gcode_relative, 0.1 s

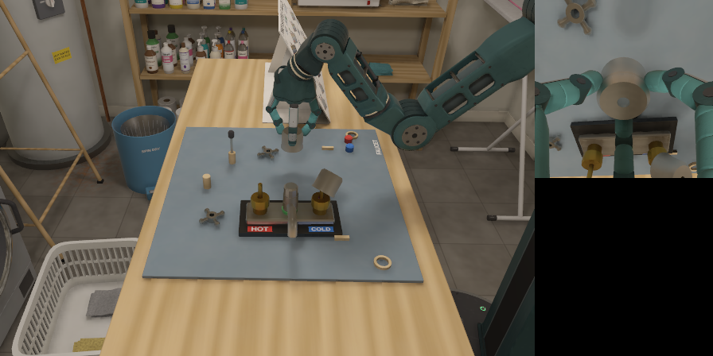R 558 83 114, 0 -1 -100, -94 34 0, 44, tips 0 -30 152, 26 15 152, -26 15 152. Base. Camera 390 1001 680, 19 -78 -60, -97 -25 1

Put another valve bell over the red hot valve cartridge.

G91 G1 X2.9 Y22.2 Z5.2 A0.0 B0.0 C2.4 S29.3
